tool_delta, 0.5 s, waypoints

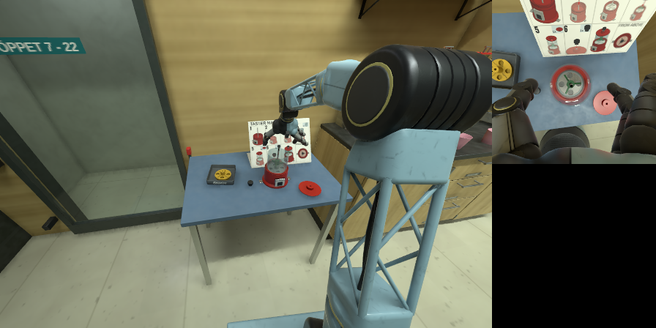R 179 437 814, 2 89 46, 100 -4 4, 131, tips 0 -80 176, 30 123 159, 0 75 178, -30 124 158. Base. Head -6 35. Camera 701, 0 58 81, 100 0 0

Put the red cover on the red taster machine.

R503500495500500500497t500503500i500503498m500499500r500500500
